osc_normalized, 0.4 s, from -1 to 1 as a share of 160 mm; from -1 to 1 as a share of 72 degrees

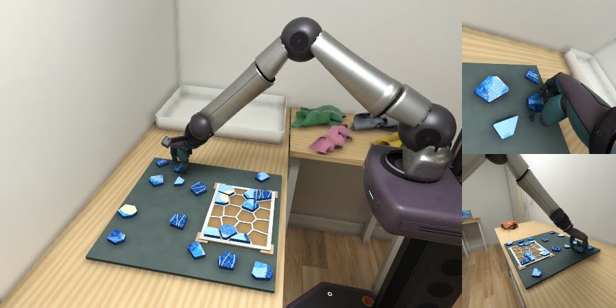R 702 -140 28, 2 -2 -100, 73 -69 3, 26, tips 15 19 124, 15 75 126, 6 43 74, -10 40 66, -21 39 59. Base. Camera 401 736 659, 12 -84 -53, -98 -18 5

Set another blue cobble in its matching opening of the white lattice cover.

[0.000, 0.000, 0.048, 0.006, -0.002, 0.007, 0.83, 0.001, 0.018, 0.000, 0.001, -0.025, 0.000, 0.000, 0.000, 0.000, 0.000, 0.000, 0.000, 0.000, 0.000, 0.000, 0.000, 0.000, 0.000]
